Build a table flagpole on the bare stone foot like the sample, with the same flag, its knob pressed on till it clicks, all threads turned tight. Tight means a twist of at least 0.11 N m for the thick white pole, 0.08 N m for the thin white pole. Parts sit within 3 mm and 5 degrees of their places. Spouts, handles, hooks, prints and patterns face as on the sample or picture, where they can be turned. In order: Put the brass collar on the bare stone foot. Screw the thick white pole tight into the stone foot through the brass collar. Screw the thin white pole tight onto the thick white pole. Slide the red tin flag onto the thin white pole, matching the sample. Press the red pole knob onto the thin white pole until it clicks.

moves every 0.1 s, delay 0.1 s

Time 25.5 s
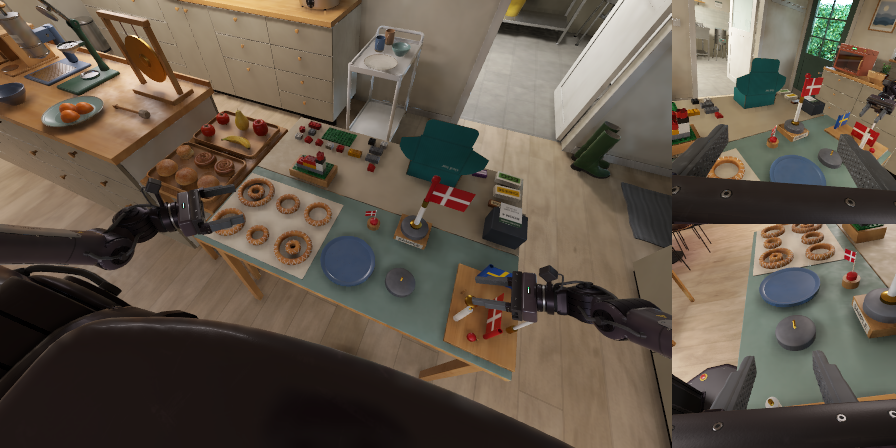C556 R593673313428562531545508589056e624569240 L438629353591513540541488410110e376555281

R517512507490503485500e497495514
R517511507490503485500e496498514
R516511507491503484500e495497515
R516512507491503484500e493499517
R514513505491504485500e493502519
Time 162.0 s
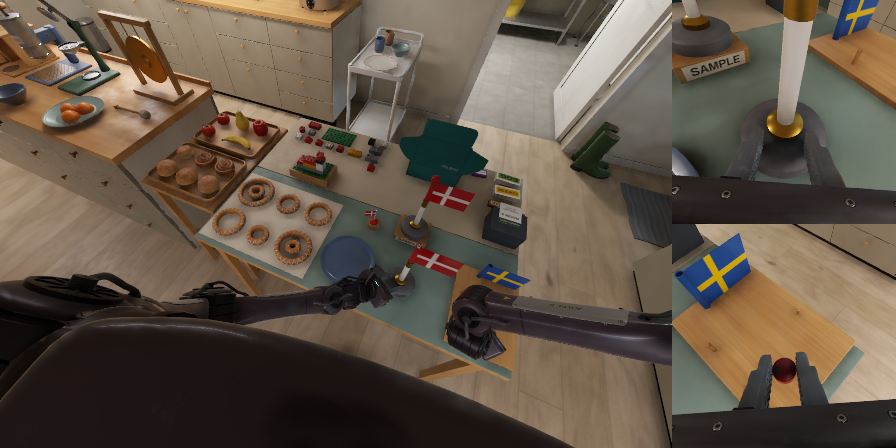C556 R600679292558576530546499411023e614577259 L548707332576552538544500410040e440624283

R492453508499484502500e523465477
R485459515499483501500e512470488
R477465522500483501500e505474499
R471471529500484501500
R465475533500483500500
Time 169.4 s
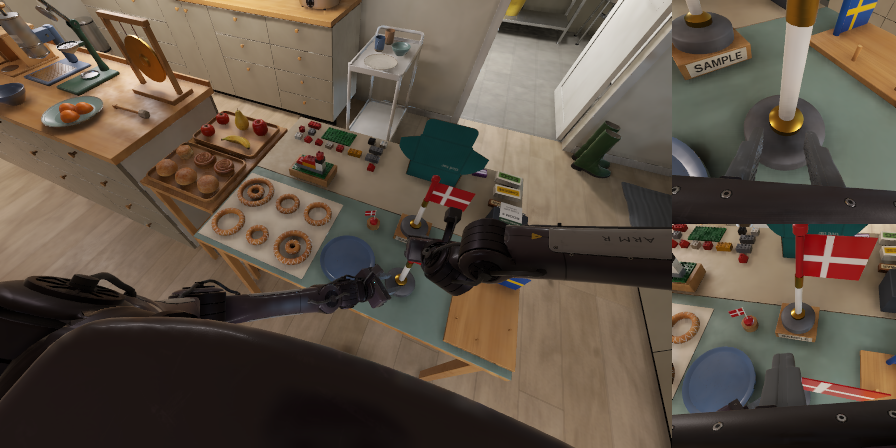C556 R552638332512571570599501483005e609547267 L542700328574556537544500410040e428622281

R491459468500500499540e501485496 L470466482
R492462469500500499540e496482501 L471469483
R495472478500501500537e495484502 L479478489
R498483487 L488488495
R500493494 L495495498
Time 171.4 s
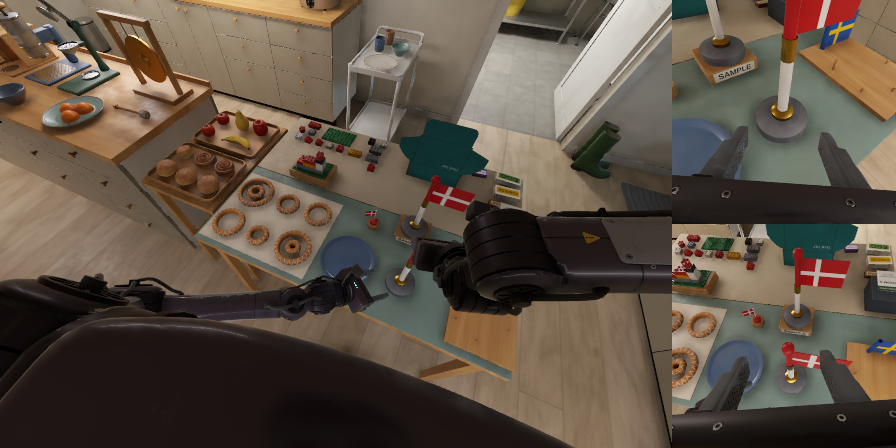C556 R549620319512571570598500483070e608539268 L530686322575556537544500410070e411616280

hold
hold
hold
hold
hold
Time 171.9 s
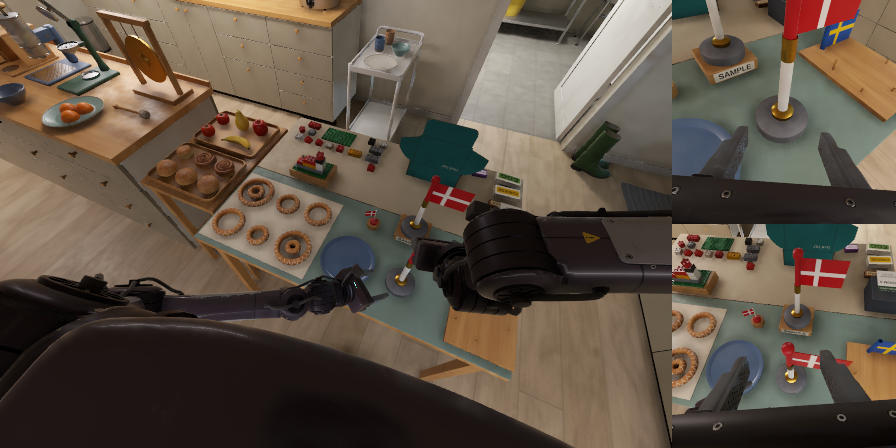C556 R549620319512571570598500483070e608539268 L530686322575556537544500410070e411616280

done
